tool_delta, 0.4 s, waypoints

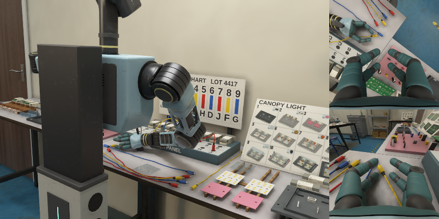R -205 477 1388, -91 22 36, 36 0 93, 23, tips 19 -20 131, 19 20 131, -19 20 131, -19 -20 131. L -283 271 1452, 0 98 -21, -100 0 1, 15, tips 19 16 131, 19 -16 131, -19 -16 131, -19 16 131. Base. Camera 504, 1 22 98, 100 -3 0

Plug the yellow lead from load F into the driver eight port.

R495500502500500500480t500511500i500490500m500492500r500507500 L501500500500500500501t500500500i500500500m500500500r500500500 B500500500
